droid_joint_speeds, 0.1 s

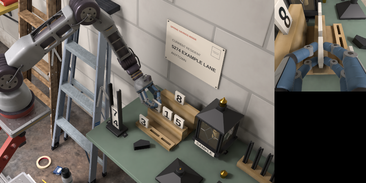R joints 21 55 103 -91 48 -120, 727 -396 102, -2 -79 -62, -100 2 1, 6, tips 19 -10 147, 18 12 147, -18 12 147, -18 -10 147. Torso joints 517. Camera -203 -1189 1373, 51 50 -70, 70 -71 0

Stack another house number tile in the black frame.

[0.00, -0.04, 0.01, 0.02, 0.00, -0.03, 1.00, 0.000, 0.035, -0.019, 0.000, -0.050, -0.029, 0.000, -0.050, -0.030, 0.000, 0.050, -0.030, 0.000]
